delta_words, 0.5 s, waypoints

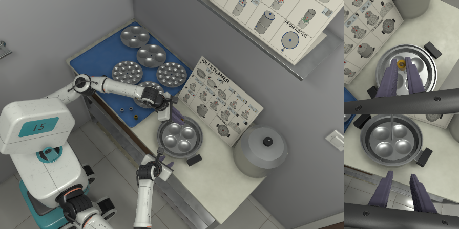R 62 1373 476, 33 82 47, 81 0 -58, 38. L 125 1314 661, 58 82 -2, -4 0 -100, 18. Base. Camera 2394, 5 88 46, 100 -6 0

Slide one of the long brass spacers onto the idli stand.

R right 0 ccw 1 L right 8 down 8 ccw 1 close 18 B500500500
